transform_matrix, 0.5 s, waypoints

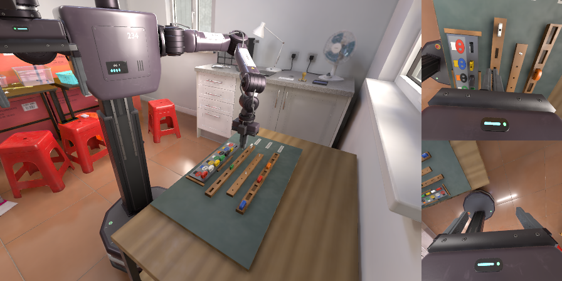R 373 -238 421, 0 0 -100, 0 -100 0, 110. L 389 374 78, 0 0 -100, 97 26 0, 3. Base. Camera 841 -243 536, -64 58 -50, 66 75 3
right matrix: 1.000 0.000 -0.003 0.373 0.000 -1.000 0.000 -0.238 -0.003 0.000 -1.000 0.421; gripper: 0.110
left matrix: -0.258 0.966 0.003 0.389 0.966 0.258 0.004 0.374 0.003 0.004 -1.000 0.078; gripper: 0.003
base: 0.000 0.000 0.000

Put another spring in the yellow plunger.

right matrix: 1.000 0.000 -0.003 0.373 0.000 -1.000 0.000 -0.239 -0.003 0.000 -1.000 0.421
left matrix: -0.258 0.966 0.002 0.337 0.966 0.258 0.002 0.358 0.001 0.002 -1.000 0.070; gripper: 0.004
